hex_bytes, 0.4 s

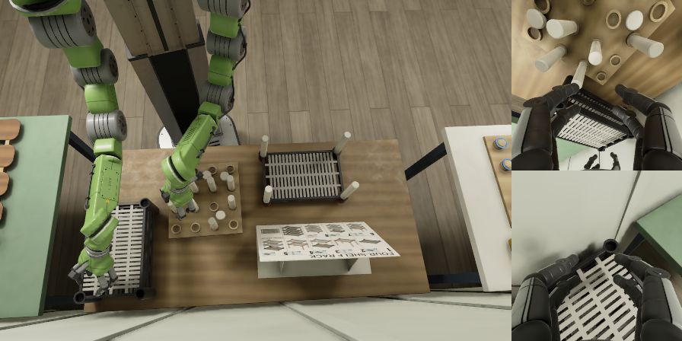R -476 1075 12, -31 77 -56, -87 0 49, 51, tips 19 -34 147, 18 34 147, -18 34 147, -18 -34 147. L -239 1071 256, -20 97 -17, 63 0 -77, 52, tips 18 34 147, 18 -34 146, -18 -34 146, -18 34 146. Base. Camera 1266, 2 94 33, 100 -2 0

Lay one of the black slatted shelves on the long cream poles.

9E693EA497A77F986E96F8008008008008008008008008008008008005E14899C37F77E87EC966800800800800800800800800800800800800800800800
